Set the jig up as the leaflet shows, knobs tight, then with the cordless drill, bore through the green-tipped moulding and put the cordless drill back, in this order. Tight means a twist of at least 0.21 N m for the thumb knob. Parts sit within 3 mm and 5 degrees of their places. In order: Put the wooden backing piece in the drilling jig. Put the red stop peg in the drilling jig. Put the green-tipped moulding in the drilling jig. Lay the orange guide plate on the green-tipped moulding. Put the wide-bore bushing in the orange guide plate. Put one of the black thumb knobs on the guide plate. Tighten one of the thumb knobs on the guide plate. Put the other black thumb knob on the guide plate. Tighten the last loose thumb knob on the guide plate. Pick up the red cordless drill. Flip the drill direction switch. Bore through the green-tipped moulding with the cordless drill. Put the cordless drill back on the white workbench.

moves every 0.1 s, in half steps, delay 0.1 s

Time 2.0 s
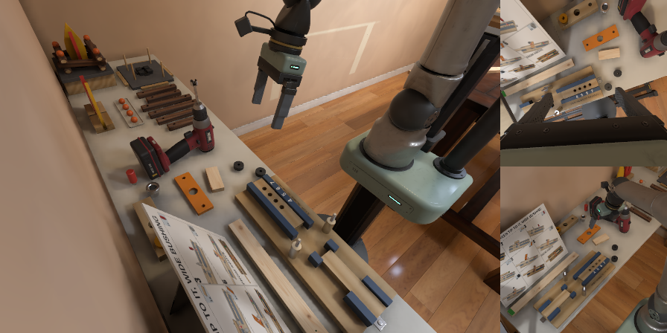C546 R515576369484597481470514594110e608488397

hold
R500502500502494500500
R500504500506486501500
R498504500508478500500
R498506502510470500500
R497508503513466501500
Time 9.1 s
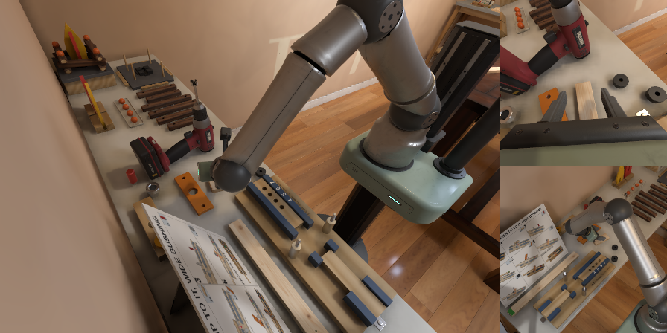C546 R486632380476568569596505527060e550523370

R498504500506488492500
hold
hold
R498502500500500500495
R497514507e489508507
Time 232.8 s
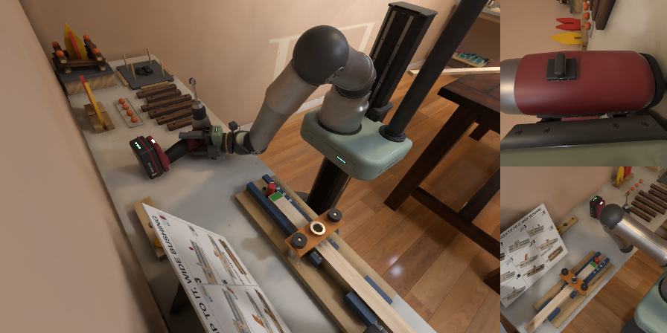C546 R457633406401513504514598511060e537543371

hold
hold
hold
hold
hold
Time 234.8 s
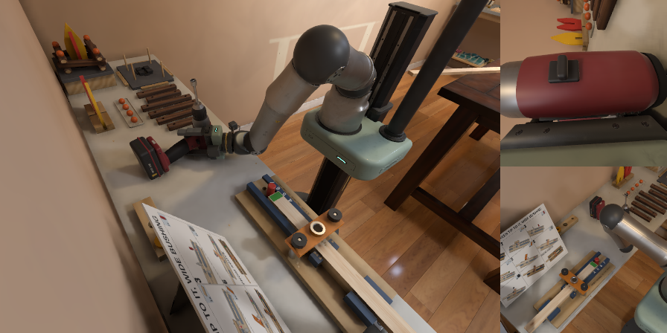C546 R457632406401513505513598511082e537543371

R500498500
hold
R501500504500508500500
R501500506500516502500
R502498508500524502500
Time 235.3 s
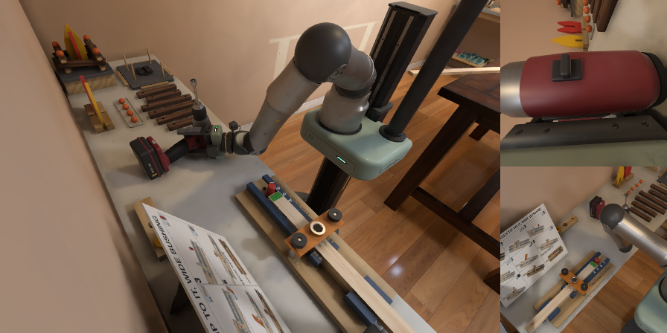C546 R457632407401513509514599510082e537542371

R502498510498530502500e521500485
R504498509498532502500e519500485
R508500508498532500500
R520498499497524495500
R537494490496512491500
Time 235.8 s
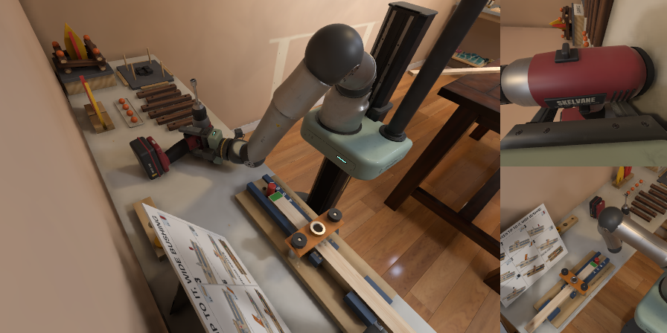C546 R459631409407512536515599505082e541541368

R550492484495506487500
R554490484495502487500
R556486485495502489500
R557480487495502489500
R549464491497502486500
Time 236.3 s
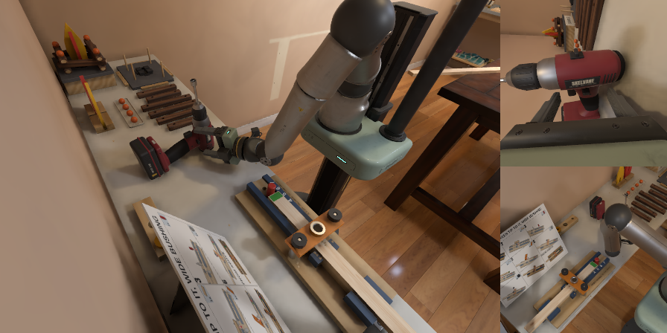C546 R473628405411524539526597500082e550529371

R539446493497500486500
R530428497497500486500
R522418499498500484500
R518412500500500484500
R518412500501502485500
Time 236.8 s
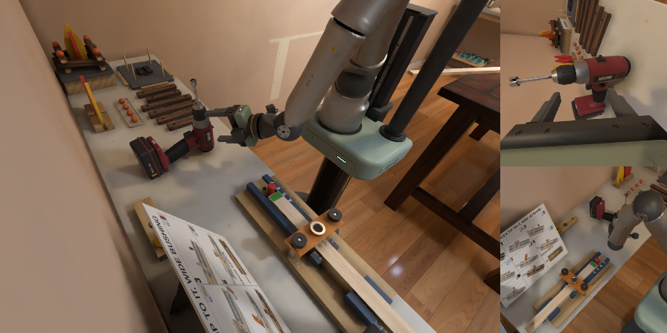C546 R483610403416538538540592498082e564506389

R516428498499502488500
R510450500500500490500
R504472499
hold
hold
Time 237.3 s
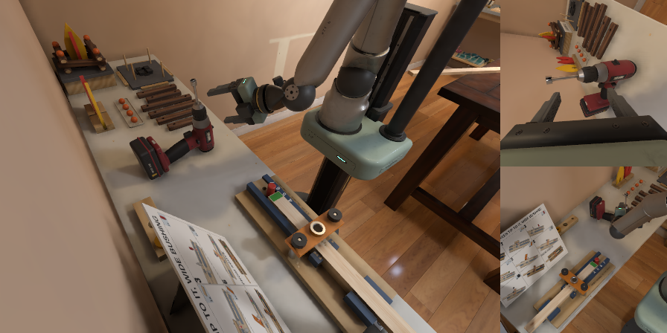C546 R486595403420545538548588497082e574493410

hold
hold
hold
hold
hold
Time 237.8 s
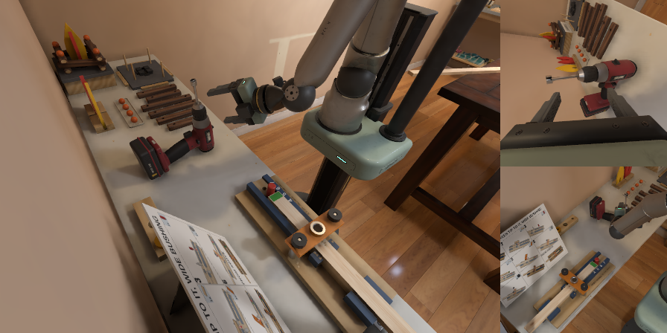C546 R486595403419545538548588497082e574493410

hold
hold
hold
hold
hold
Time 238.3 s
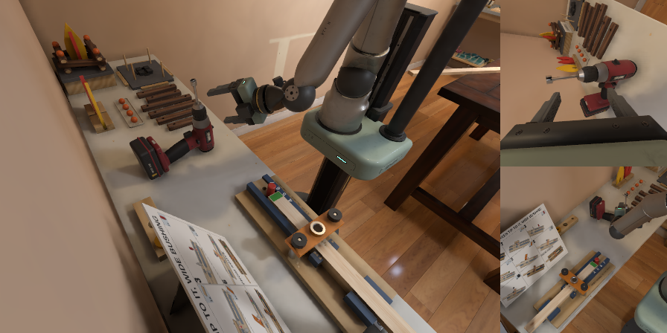C546 R486595403419545538548588497082e574494410

done
